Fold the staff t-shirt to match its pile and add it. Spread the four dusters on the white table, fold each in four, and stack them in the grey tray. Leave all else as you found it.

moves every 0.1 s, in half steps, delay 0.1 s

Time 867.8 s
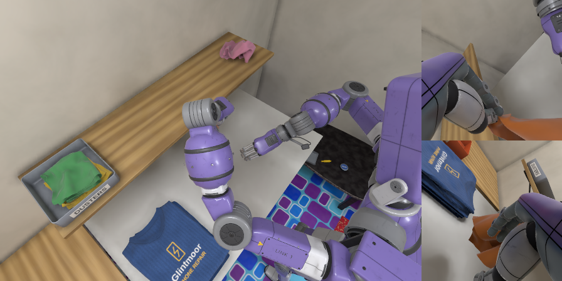C556 R540694362461589524422481440055t515512625i521582626m504582625r487583621e639660410 L505646367483595527433509427000t511457622i521454624m503448628r488453622e513647285

R469524447530486502500
R469524450528486504500
R469522450528486504500e431502474
R473522457523488503500e441500476
R480514470516492502500
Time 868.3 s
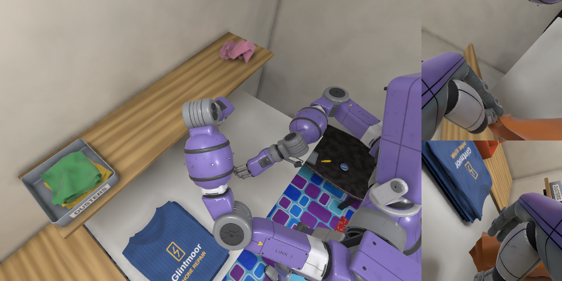C556 R532699350454579541430497428055t515512625i521582626m504582625r487583621e621662405 L505646367483595527433509427000t511457622i521454624m503448628r488453622e513647285

R489510486508496500500
hold
R500500500
hold
Rt500505500i500497500m500497500r500497500
R493504504t500506500i500495500m500495500r500495500
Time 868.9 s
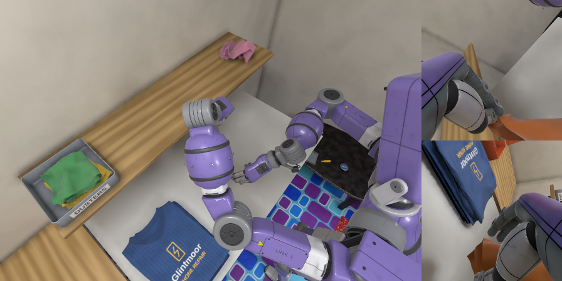C556 R530701347453577544432500427055t515512625i521582626m504582625r487583621e615662402 L505646367483595527433509427000t511457622i521454624m503448628r488453622e513647285

R487506510i500495500r500495500
R478510515t500501500i500499500m501500500r500496500
R474512519t501509499i500495500m500498500
R471512522t500501500i500498500
R474508522t500506499i500495499m500497500
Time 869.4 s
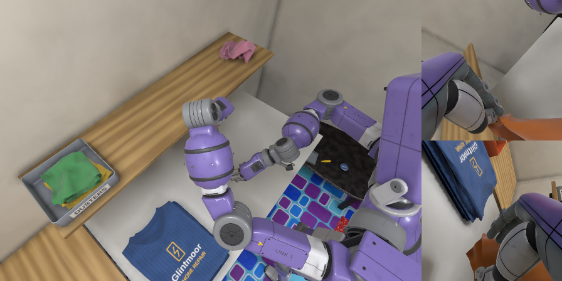C556 R525703350453577543432500427041t515521624i521575626m504578625r487577621e614663402 L505646367483595527433509427000t511457622i521454624m503448628r488453622e513647285

R474506519t500497500i500501500
R476506518
R476508518
R478506518
R484504515
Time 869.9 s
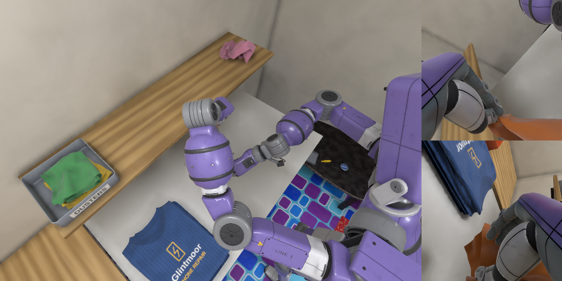C556 R519705355453577543432500427041t515519624i521575626m504575625r487576621e613663401 L505646367483595527433509427000t511457622i521454624m503448628r488453622e513647285

R490502510
R494500506
hold
hold
hold
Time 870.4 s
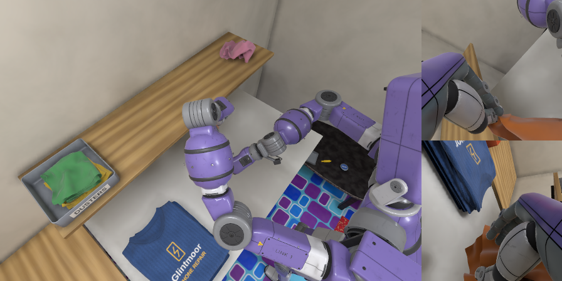C556 R517705357453577543432500427041t515519624i521575626m504575625r487576621e613663401 L505646367483595527433509427000t511457622i521454624m503448628r488453622e513647285

hold
hold
hold
hold
hold
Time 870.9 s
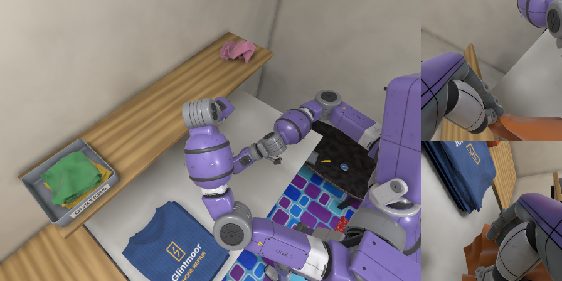C556 R517705357453577543432500427041t515519624i521575626m504575625r487576621e613663401 L505646367483595527433509427000t511457622i521454624m503448628r488453622e513647285

hold
hold
hold
hold
hold
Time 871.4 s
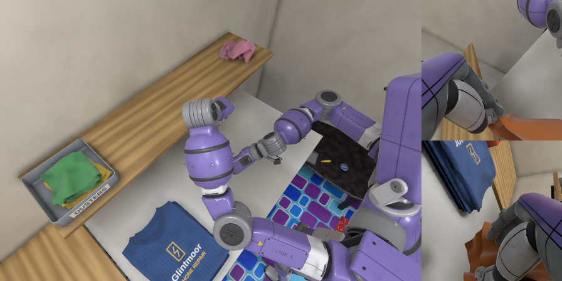C556 R517705357453577543432500427041t515519624i521575626m504575625r487576621e613663401 L505646367483595527433509427000t511457622i521454624m503448628r488453622e513647285

hold
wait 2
R507500493t500495500i500504500m500504500r500503500
R513498488t500490500i500509500m500510500r500509500
R519498479t500485500i500514500m500514500r500514500
R520496475t500483500i500517500m500517500r500517500
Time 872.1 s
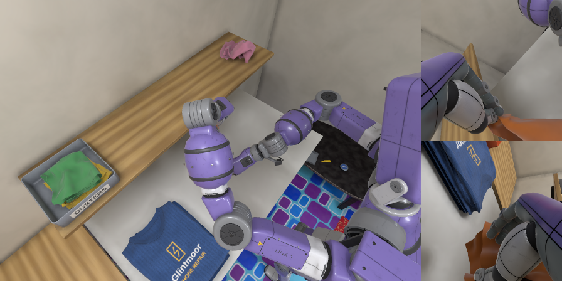C556 R518705356453577544432500427050t515515624i521579626m504580625r487580621e613663401 L505646367483595527433509427000t511457622i521454624m503448628r488453622e513647285

R520498475t500485500i500514500m500514500r500514500
R516498476t500491500
R509500480e494496497
R503498483
R499498484
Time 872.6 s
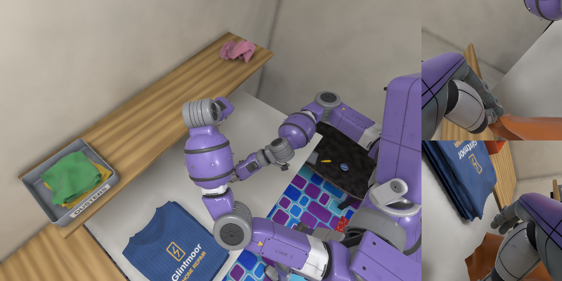C556 R522704350453577543432500427088t515495624i521598626m504598625r487598622e613664401 L505646367483595527433509427000t511457622i521454624m503448628r488453622e513647285

R495502483
R492500483
R492500486
R493500490
R492502494
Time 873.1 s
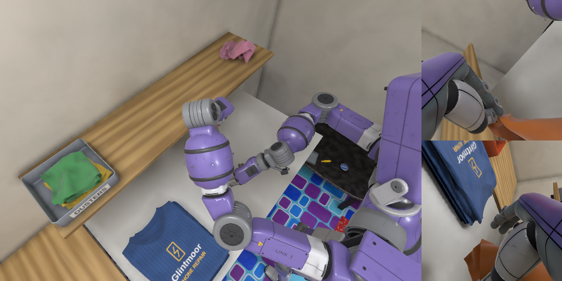C556 R521704346453577544432500427088t515495624i521598626m504598625r487599622e609664399 L505646367483595527433509427000t511457622i521454624m503448628r488453622e513647285

R487502504
R481504512
R476504518
R476504518
R478502518
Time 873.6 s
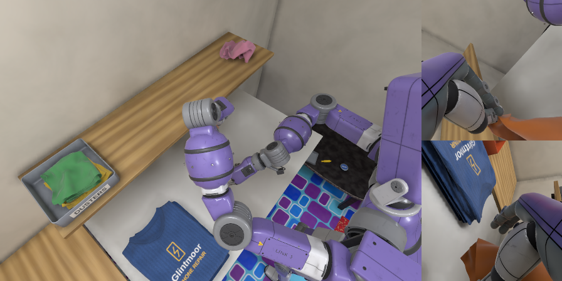C556 R517705347453577544432500427088t515495624i521598626m504598625r487599622e608664398 L505646367483595527433509427000t511457622i521454624m503448628r488453622e513647285

R480502516
R486502514
R490502510
R494502506
hold
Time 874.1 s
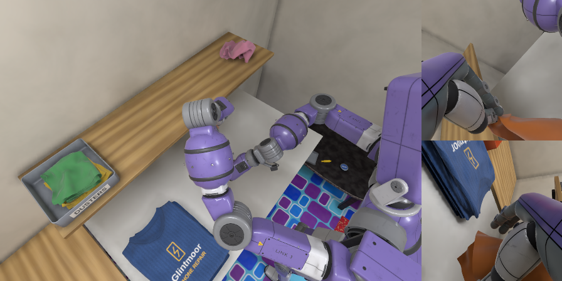C556 R513706351453577543432500427088t515495624i521598626m504598625r487599622e607664397 L505646367483595527433509427000t511457622i521454624m503448628r488453622e513647285

R500500500
hold
hold
hold
hold
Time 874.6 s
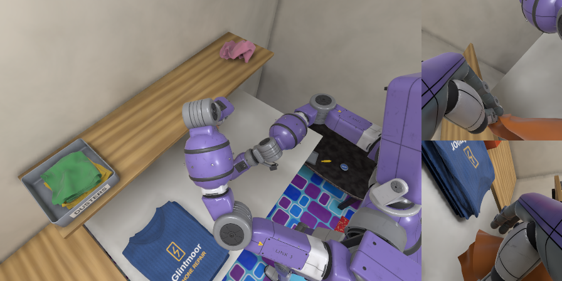C556 R512706352453577543432500427088t515495624i521598626m504598625r487599622e607664397 L505646367483595527433509427000t511457622i521454624m503448628r488453622e513647285

hold
hold
hold
hold
hold
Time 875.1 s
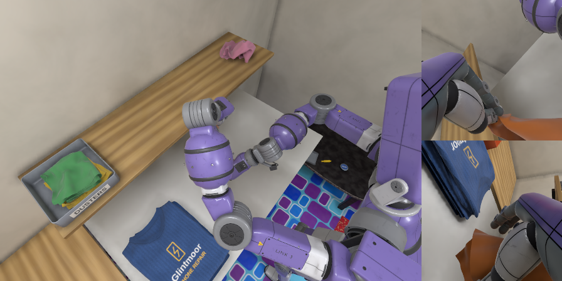C556 R512706352453577543432500427088t515495624i521598626m504598625r487599622e607664397 L505646367483595527433509427000t511457622i521454624m503448628r488453622e513647285

hold
hold
hold
hold
hold
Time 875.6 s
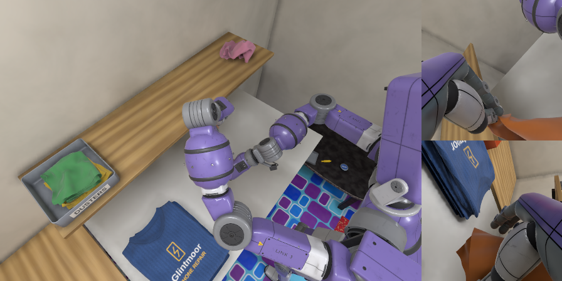C556 R512706352453577543432500427088t515495624i521598626m504598625r487599622e607664397 L505646367483595527433509427000t511457622i521454624m503448628r488453622e513647285

hold
hold
hold
hold
hold
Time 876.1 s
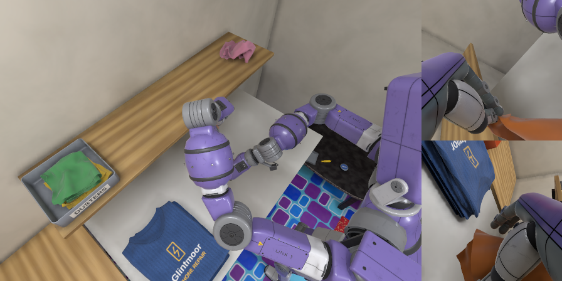C556 R512706352453577543432500427088t515495624i521598626m504598625r487599622e607664397 L505646367483595527433509427000t511457622i521454624m503448628r488453622e513647285

hold
hold
hold
hold
hold
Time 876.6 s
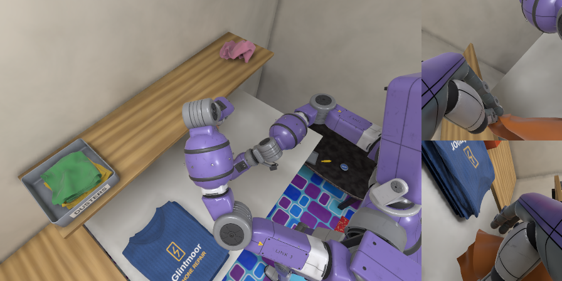C556 R512706352453577543432500427088t515495624i521598626m504598625r487599622e607664397 L505646367483595527433509427000t511457622i521454624m503448628r488453622e513647285

hold
hold
hold
hold
hold
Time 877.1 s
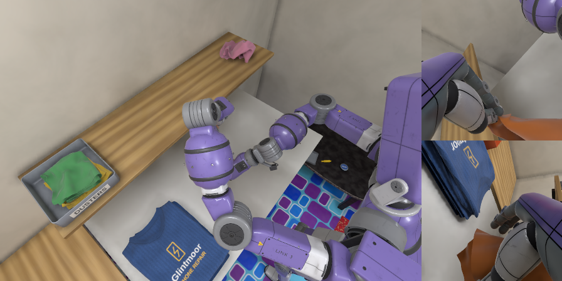C556 R512706352453577543432500427088t515495624i521598626m504598625r487599622e607664397 L505646367483595527433509427000t511457622i521454624m503448628r488453622e513647285

hold
hold
hold
hold
hold
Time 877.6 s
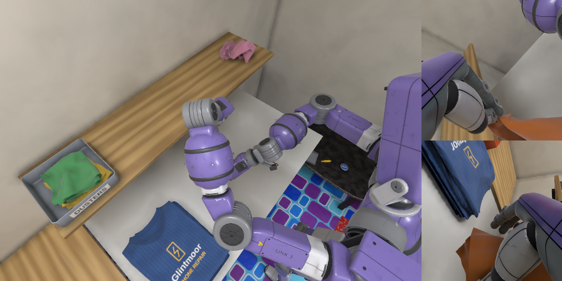C556 R512706352453577543432500427088t515495624i521598626m504598625r487599622e607664397 L505646367483595527433509427000t511457622i521454624m503448628r488453622e513647285

hold
hold
hold
hold
hold
